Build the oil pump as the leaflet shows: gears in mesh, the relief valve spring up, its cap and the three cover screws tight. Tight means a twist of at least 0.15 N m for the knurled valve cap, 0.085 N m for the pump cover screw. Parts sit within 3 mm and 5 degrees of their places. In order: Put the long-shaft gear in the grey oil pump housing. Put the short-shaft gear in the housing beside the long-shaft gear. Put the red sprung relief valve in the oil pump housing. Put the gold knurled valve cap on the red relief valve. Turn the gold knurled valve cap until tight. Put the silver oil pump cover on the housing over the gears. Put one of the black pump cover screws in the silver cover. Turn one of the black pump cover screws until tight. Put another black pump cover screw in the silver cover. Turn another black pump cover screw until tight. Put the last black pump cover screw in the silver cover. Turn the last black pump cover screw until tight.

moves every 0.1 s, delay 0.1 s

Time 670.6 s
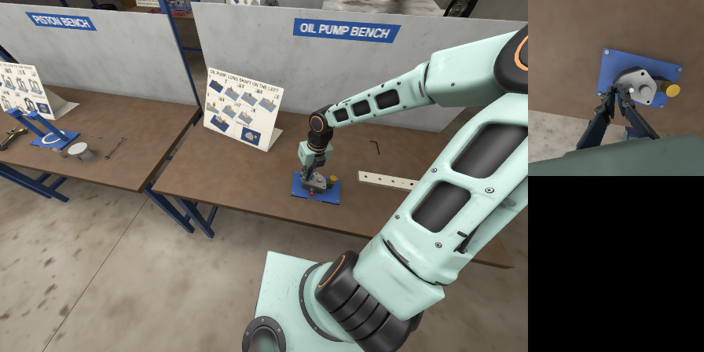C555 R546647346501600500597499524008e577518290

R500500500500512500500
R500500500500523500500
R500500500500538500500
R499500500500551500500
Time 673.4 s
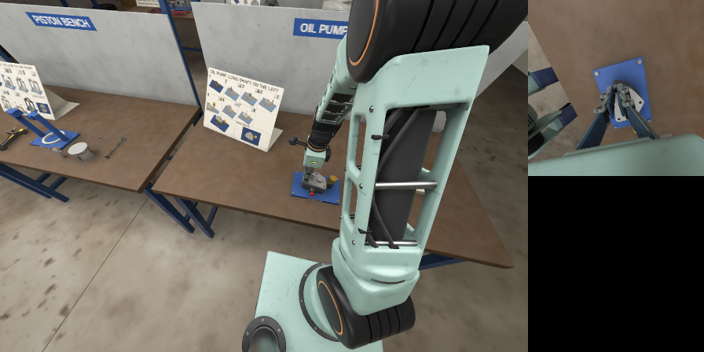C555 R546647346500600500527500596008e533510291

hold
R499500500500500500514
R499500500500500500506
hold
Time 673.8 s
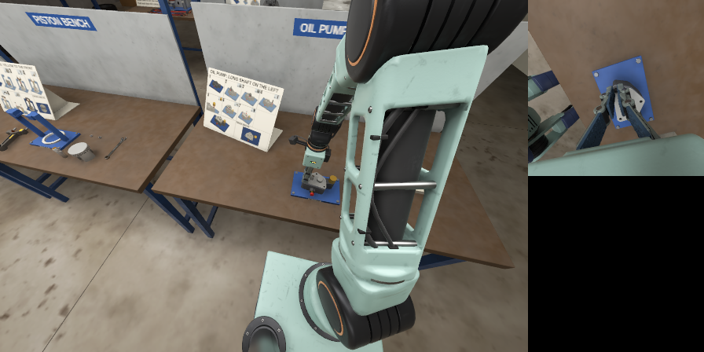C555 R546647346500600500528500596012e532510291

hold
R501499500500499500500
R500494500500491500500
R499490500500481500500
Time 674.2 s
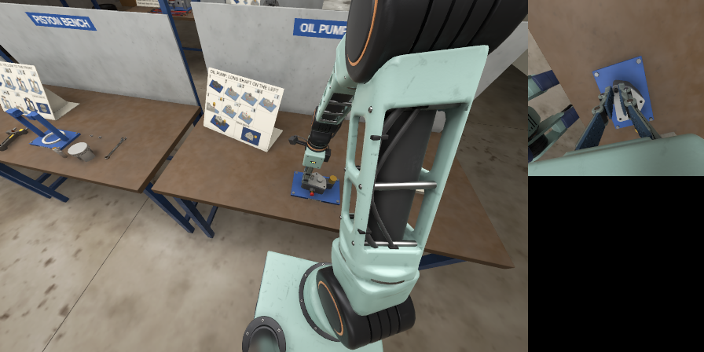C555 R546647346500600500528500596014e532510291

R499491500499465500500
R500495500499449500500
R500498500500443500500
R500499499500442500500
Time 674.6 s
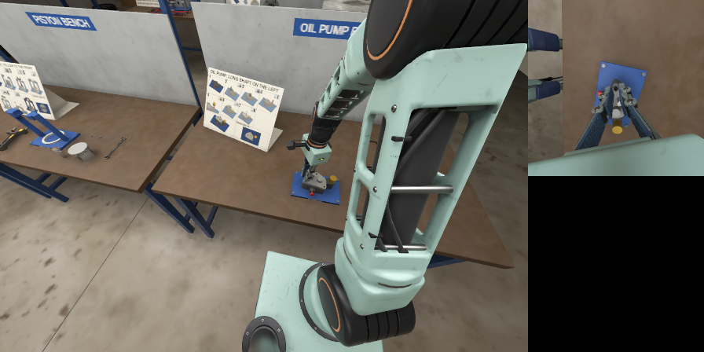C555 R546643346501600499466501594014e536509288

R500500500500442500500
R500500501499441500500
R500500500499442501500
R500500500499443501500
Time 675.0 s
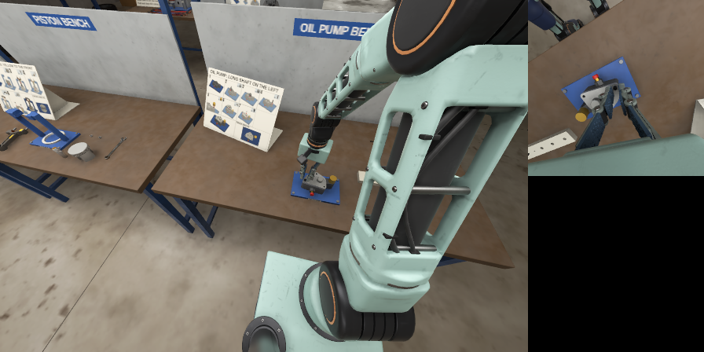C555 R545643346501600499406501534014e541508288

R500501500500442500500
R500501500500442500500
R500500500499442501500
R500500500499442501500
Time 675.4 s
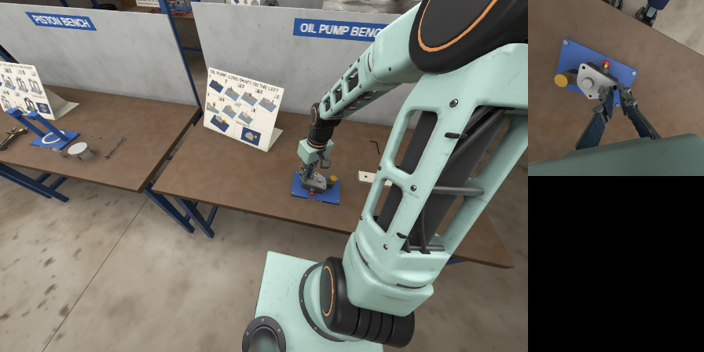C555 R546644346501600499414501448014e547508288

R500500500500442500500
R500500499500442500500
R500500500500442501500
R501500500500441501500
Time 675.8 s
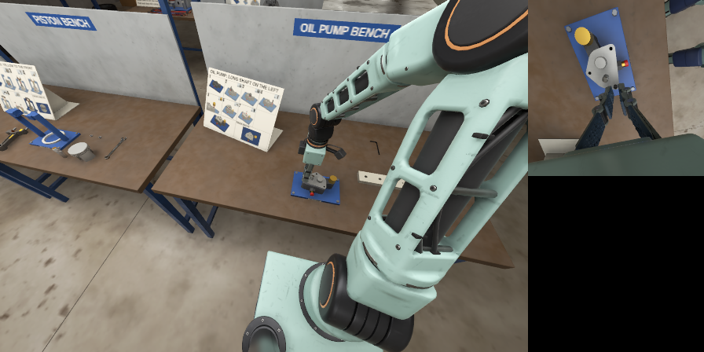C555 R546643346501600499486500401014e553509288

R501500500500442500500
R500500500500442500500
R499500500500442501500
R500500500499442501500
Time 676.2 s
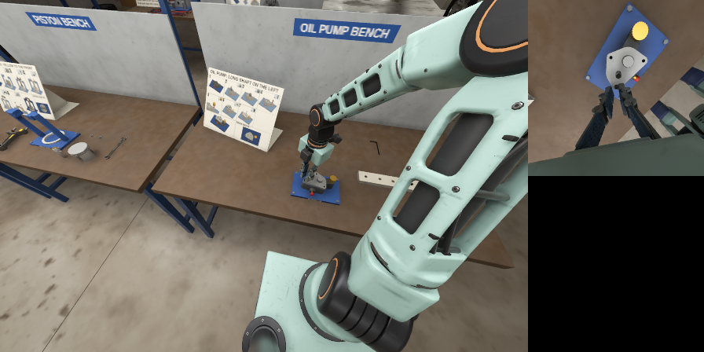C555 R546643346501600500568499426014e561511287

R500500500500442500500
R500502501500445500500
R501507500500457500500
R502511500500472501500
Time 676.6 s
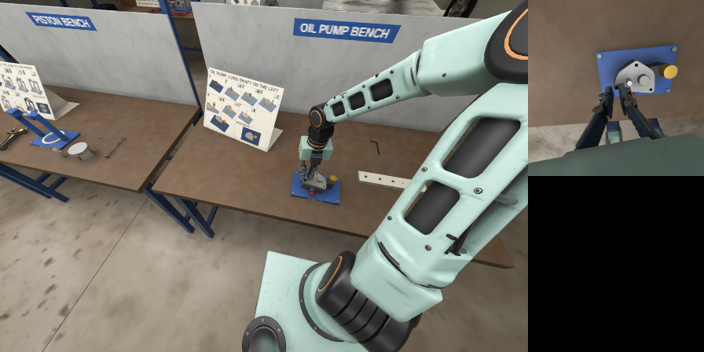C555 R546644346501600500600499502014e569513288

R501509500500484501500
R500505500500492500486
hold
hold
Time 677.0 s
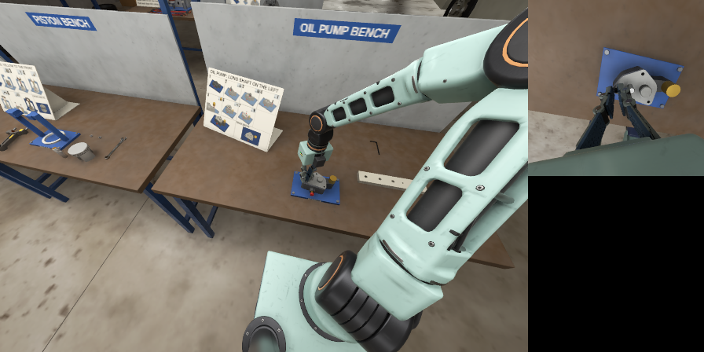C555 R546647346501600500597499524008e573517290

R500500500
hold
hold
R500500500500502500500
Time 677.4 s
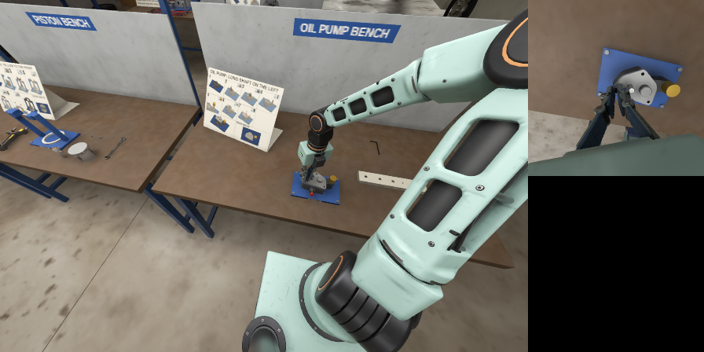C555 R546647346501600500597499524008e573516290

R500500500500511500500
R500500500500522500500
R500500500500537500500
R500500500500550499500
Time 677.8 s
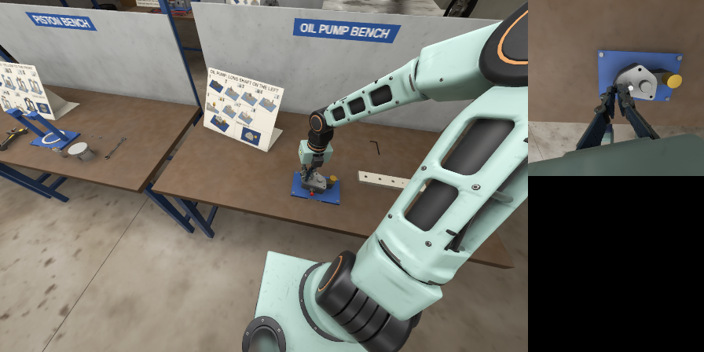C555 R546647346500600500600500499008e571516290

R500500500500554499500
R499500500500556499500
R499500500500556499500
R499500500500556499500
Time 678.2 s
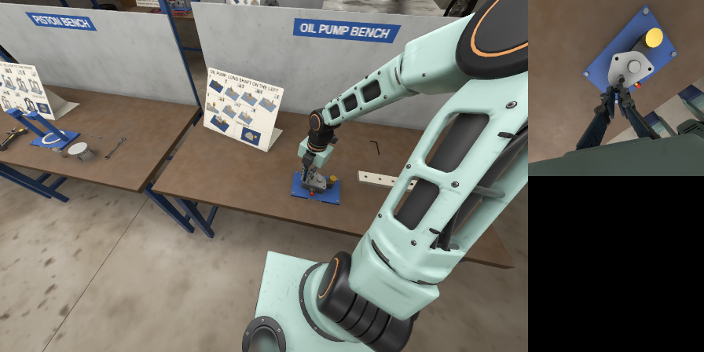C555 R546647346501600499567499425008e563513290

R499500500500555499500
R499500500500556500500
R499500500501556500500
R499500501500555499500
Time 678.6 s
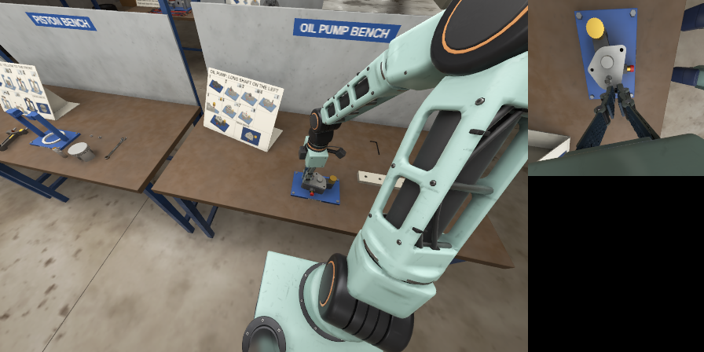C555 R546647346501600499488499401008e556511290

R499500501500556499500
R499500501500556500500
R499500501501556500500
R499500501501556500500
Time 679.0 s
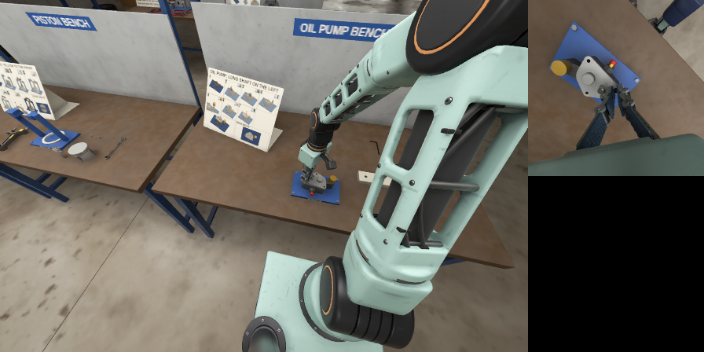C555 R546647346501600499418500443008e549510291

R499500501501556499500
R499500501500556499500
R499500501500556500500
R500500501501556500500
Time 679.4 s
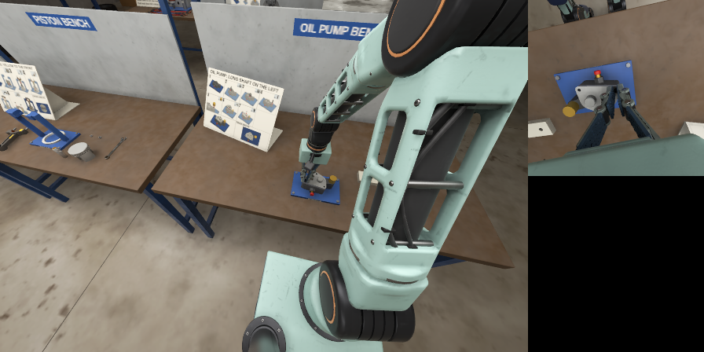C555 R546647346501600499403501526008e542510291

R500500501501556499500
R500500501501556499500
R500500501500555500500
R500500501500555500500
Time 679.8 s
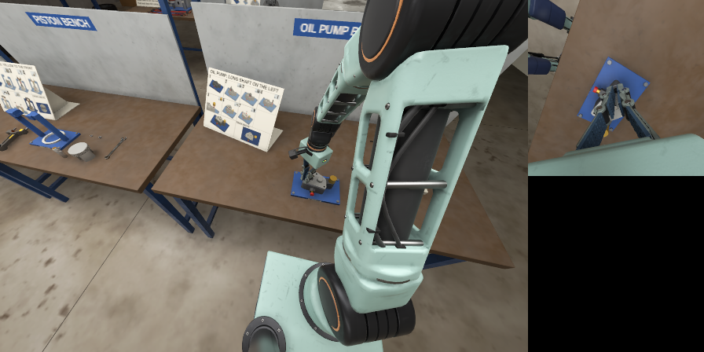C555 R546647346500600499456501590008e536510291

R500500501501555499500
R500500500501556499500
R500500500500556499500
R500500500500554500500
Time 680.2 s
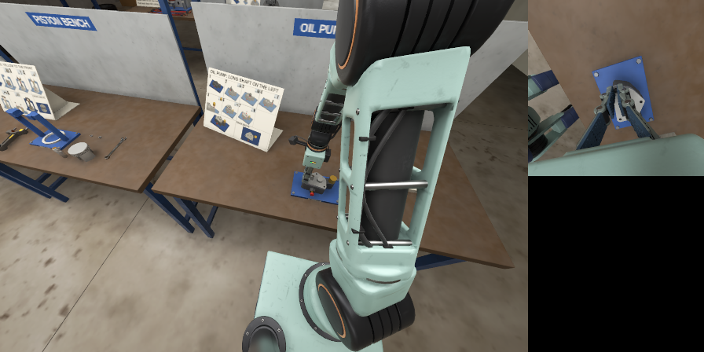C555 R546647346500600500538500593008e530511291

R500500500500543499500
R500500500500531499500
R500500500500517500500
hold
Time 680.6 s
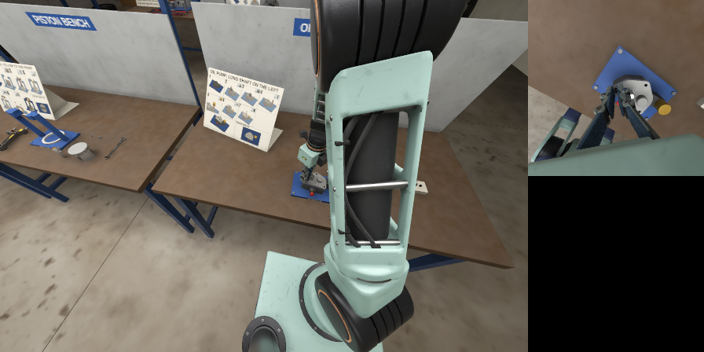C555 R546647346501600500582500557008e524512292

hold
R500500500500500500514
R500500500500500500505
hold
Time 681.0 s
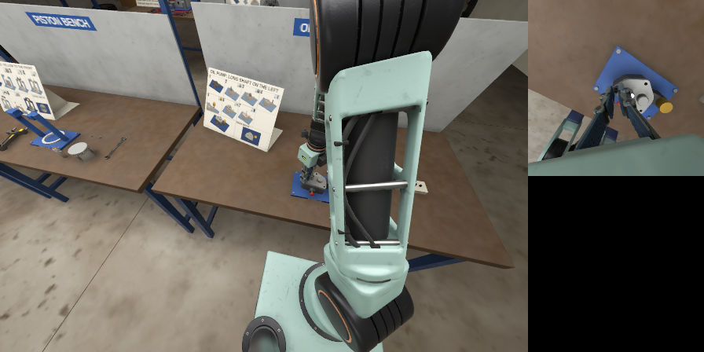C555 R546647346500600500583500556011e524512292

hold
hold
hold
R500492499
R500484500
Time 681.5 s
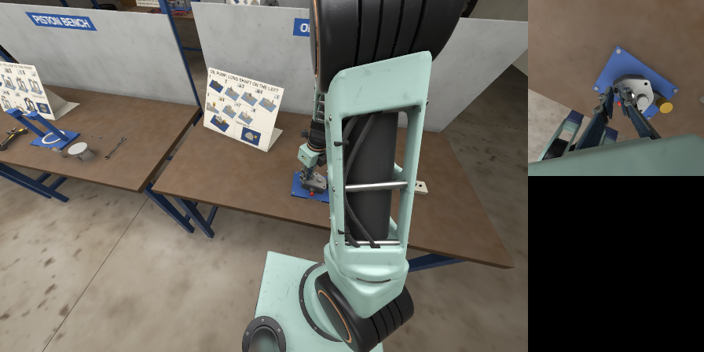C555 R546647346500600500583500556013e523512292

R500480500
R499480500
R500480500
R501477500500499500513
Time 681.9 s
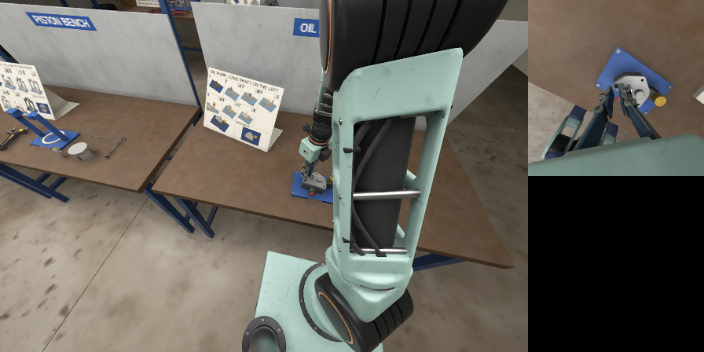C555 R546639346500600500583500556013e524509286

R507469500500497500500
R516462501500493500500
R534466501499488500500
R551476501499484500500
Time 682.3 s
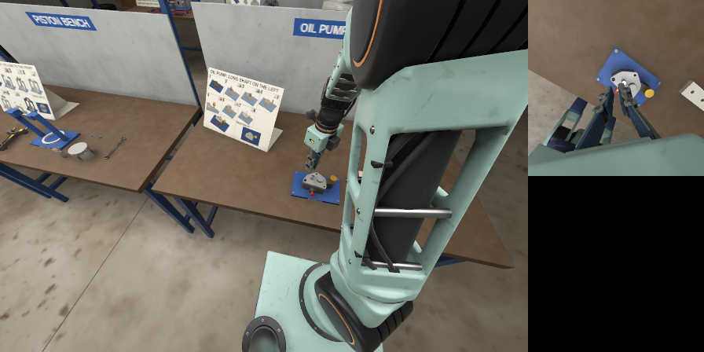C555 R549626346500600501580499560013e528504278

R561490501499481500500
R564501501500480500500
R564509501500481499500
R563513501500481499500
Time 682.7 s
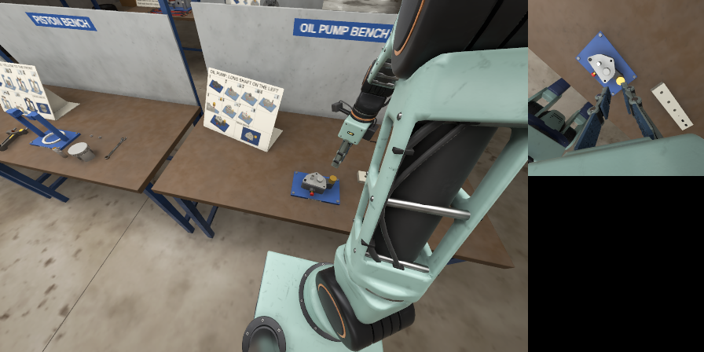C555 R574620346500600500561500579026e536505281

R562516501500480499500
R561519501500481499500
R561519501500481499500
R561519501501481500500
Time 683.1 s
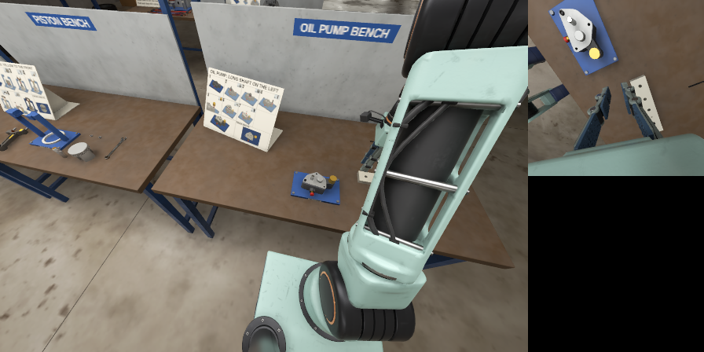C555 R601627346500600499536501593026e548511293

R561519501501481500500
R561520501501481499500
R559519501501481499500
R560519501501480499500
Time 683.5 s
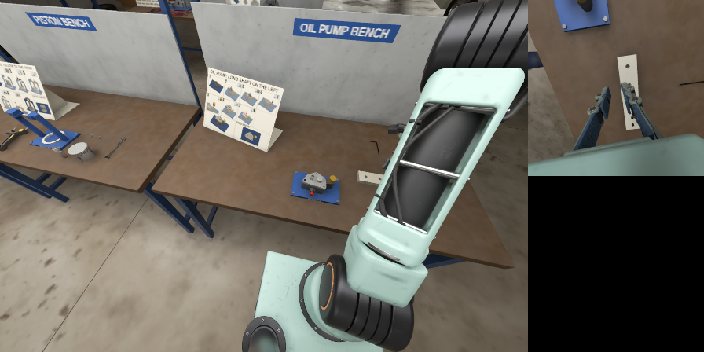C555 R628635346500600499508501600026e566522301

R560520502501481499500
R559522501501482499500
R551523501501487499500
R540523501501492498500
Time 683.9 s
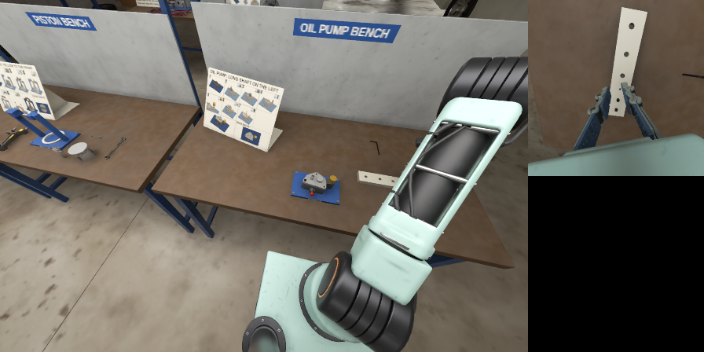C555 R651643345500600499483501598026e586537304

R522518502
R507512502501499499500
R500505502
hold
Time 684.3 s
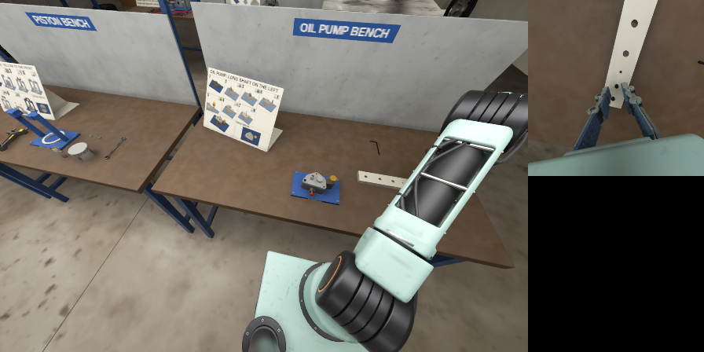C555 R665652345500600499472501596026e595548305

hold
hold
R500500500
hold
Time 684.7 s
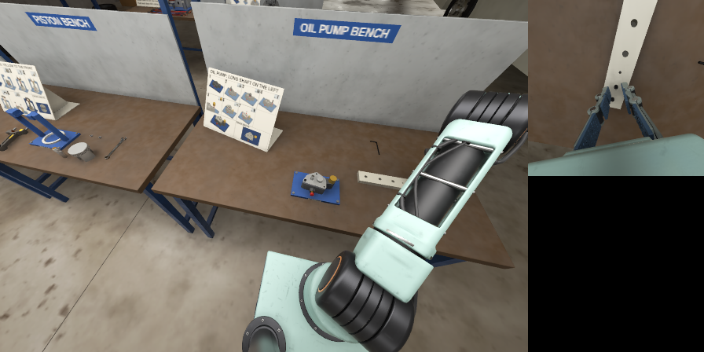C555 R665653345501600500472500596026e595548305

hold
R500506500500500500492
R500512500
R500514500
R501510500
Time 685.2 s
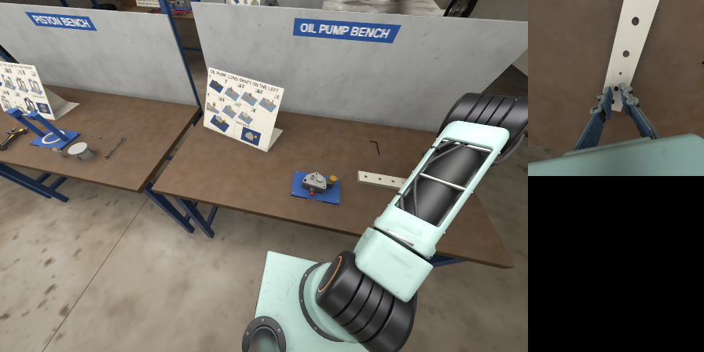C555 R665656345501600500472501596018e595549305

R500505500
R500502500
hold
R500500500500500500482
hold
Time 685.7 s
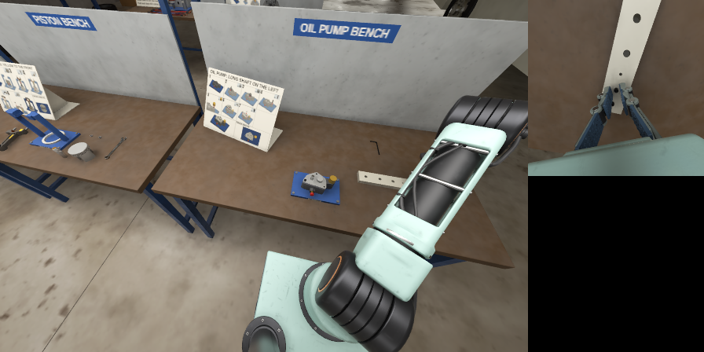C555 R665658345501600500472500596018e596550306

hold
hold
hold
hold
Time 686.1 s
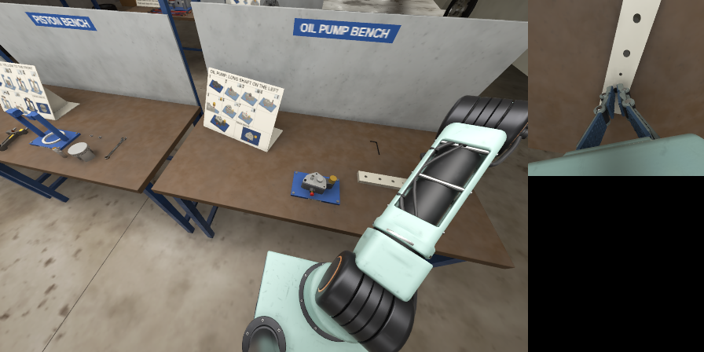C555 R665658345501600500472500596008e596550306

hold
hold
R500493500
R499484500
R497474500500496500500
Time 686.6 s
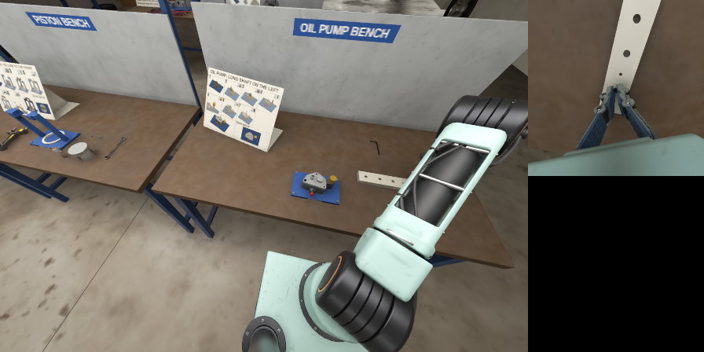C555 R665657345501600500472500596008e596550305

R493468501500488500500
R482465502499473500500
R471466502499460500500
R464472502499453500500
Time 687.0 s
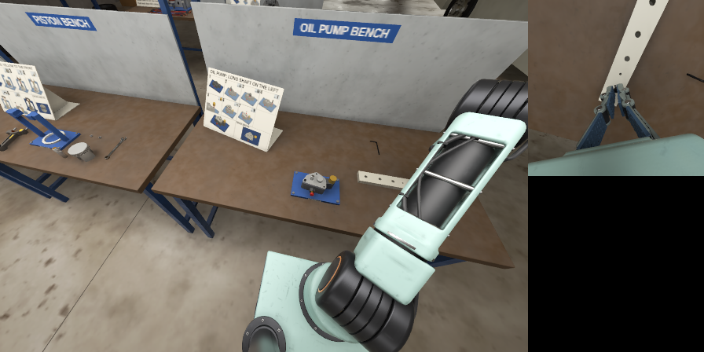C555 R661644346501600500453500588008e591541303

R460479502499451501500
R457486503499451501500
R454489503499451501500
R454493503499451501500
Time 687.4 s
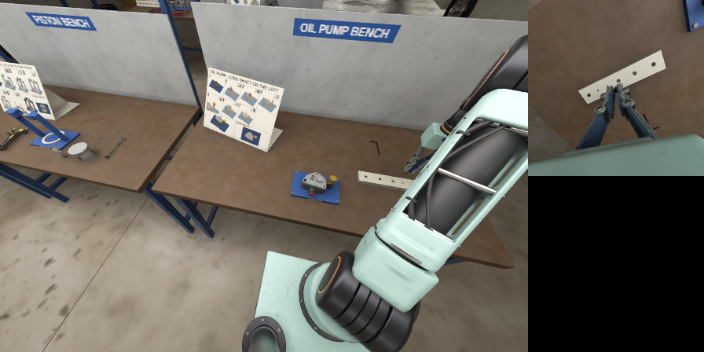C555 R644634347501600500406501534008e583526296

R454496502499451501500
R455498502499452501500
R453499503500451501500
R454500503500451500500
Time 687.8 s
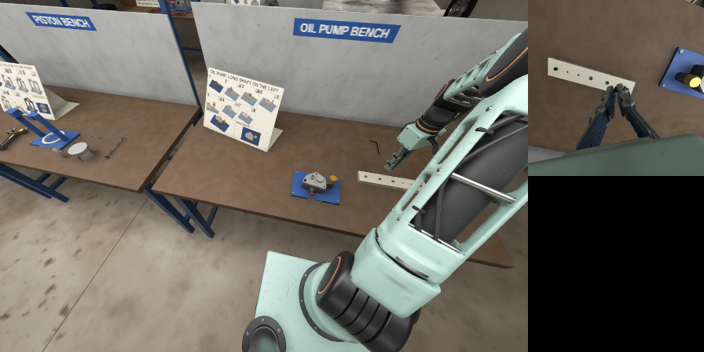C555 R624632349501600499408501461008e576518290

R454500502499451500500
R454500502499451501500
R454500503500451501500
R454501503500451501500
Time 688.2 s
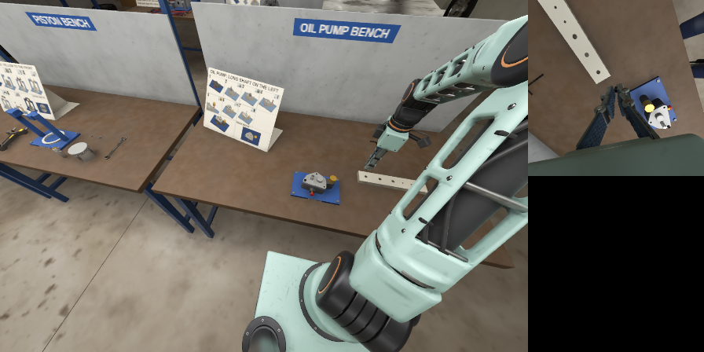C555 R604632350502600499460500408008e571513285

R453501503499451501500
R455501502499452501500
R455501502500452501500e491497499
R454503502500452501500
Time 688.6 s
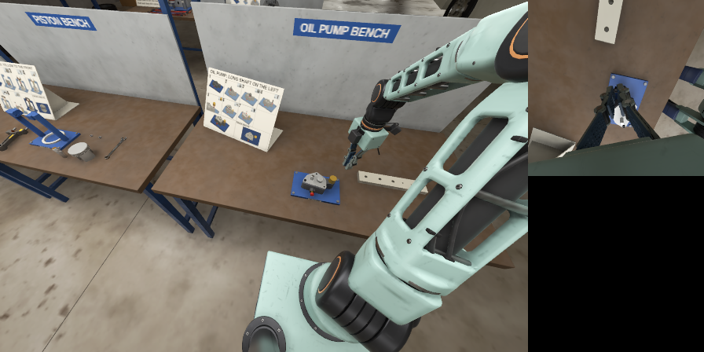C555 R583633352501600499533499406008e567510283

R454506503499454501500
R462514502499465500500
R471520501500479501500
R484518500501491501500
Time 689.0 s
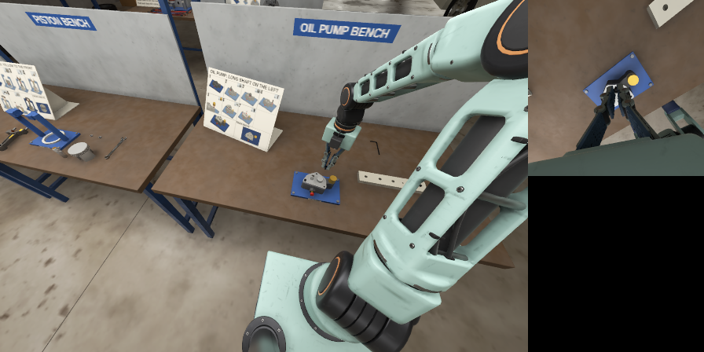C555 R564636353502600499584498445008e564511286

R496511501
R500505500500500500500
hold
hold
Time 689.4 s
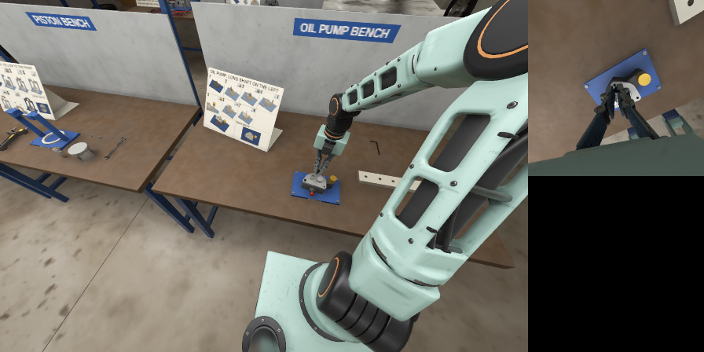C555 R560641353501600500588499452008e565513289

hold
hold
R500502501500484501500
R500505503500470501500
R500508503500475500500
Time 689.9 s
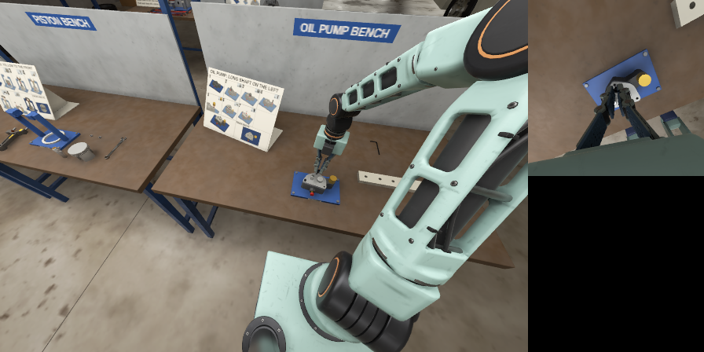C555 R560641354501600499592499461008e566513289

R499509502500487500500
R499508500
R500508500500499500500
R500505500
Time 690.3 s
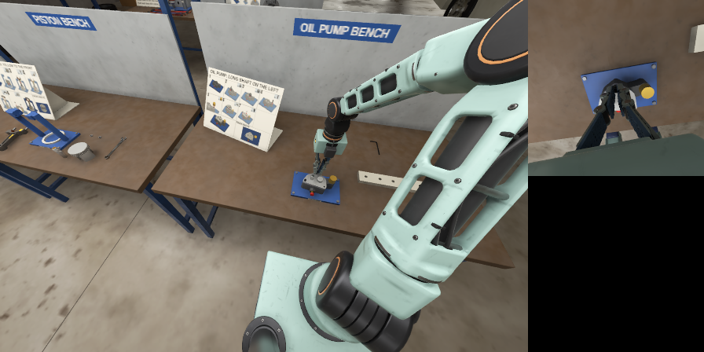C555 R560645354501600499599499485008e569516291

hold
hold
R501502500500511500500
R501502500500523500500
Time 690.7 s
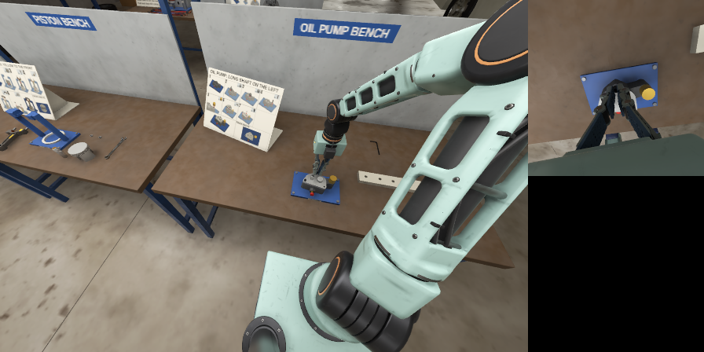C555 R560646355501600499599499486008e569516292

R501502500500537499500
R500502500500550499500
R500502500500555499500
R500502500500556499500
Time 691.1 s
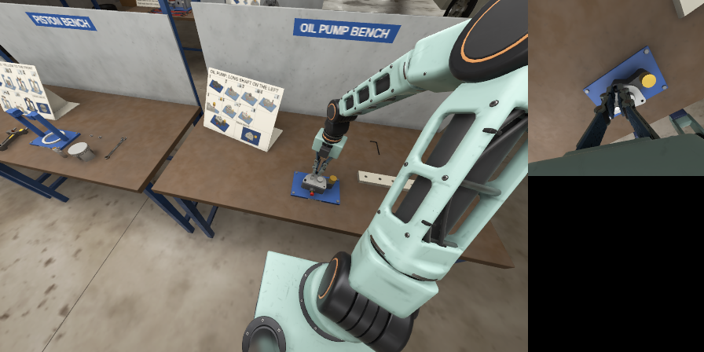C555 R560646355501600500578499438008e564515293

R501502500500556499500
R501501500500557500500
R501501500500557500500
R500501500500556499500
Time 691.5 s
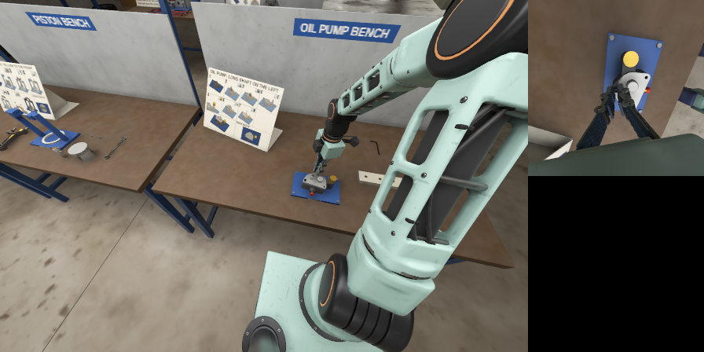C555 R560646355500600500505500400008e558513294

R500501500500557499500
R500501500500557499500
R500501500500556500500
R500501500500557500500
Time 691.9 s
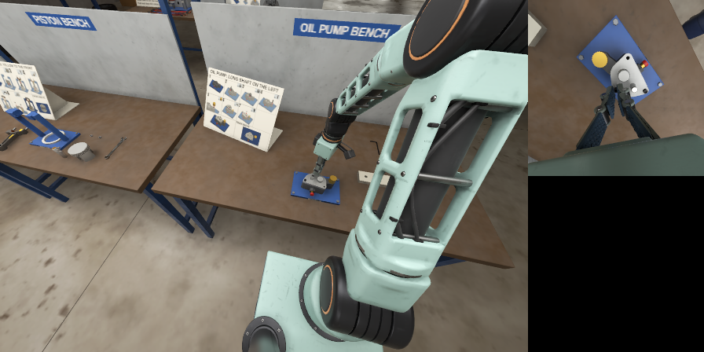C555 R560646355501600500429500430008e551513295

R500501500500556499500
R500501500500555499500
R500501500500556500500e481502503
R500501500500556500500
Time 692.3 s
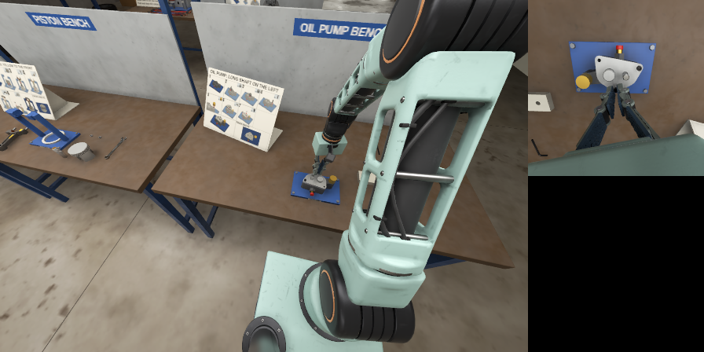C555 R560646355501600500400501506008e544513296

R500501500500555499500
R500501499500556499500
R500501499500556499500
R500501499500556499500
